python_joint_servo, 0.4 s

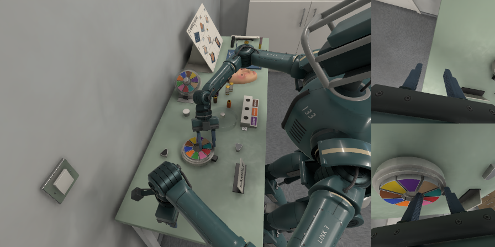R joints 84 29 -97 93 -68 59 -56, 433 9 843, -19 52 -83, -93 -36 -1, 48. L joints 100 67 -88 98 -85 101 -148, 450 368 971, 0 0 -100, 0 -100 0, 47. Torso joints 323. Base. Camera 305 584 1620, 24 -64 -73, -96 -26 -9
right.servo_j([1.464, 0.498, -1.685, 1.618, -1.193, 1.024, -0.981])
right.gripper.move(0.048)
left.servo_j([1.742, 1.161, -1.537, 1.704, -1.478, 1.755, -2.589])
left.gripper.move(0.047)
torso.move(0.323)
base.move(0.000, 0.000, 0.000)

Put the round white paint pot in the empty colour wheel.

right.servo_j([1.533, 0.516, -1.638, 1.621, -1.143, 1.114, -0.972])
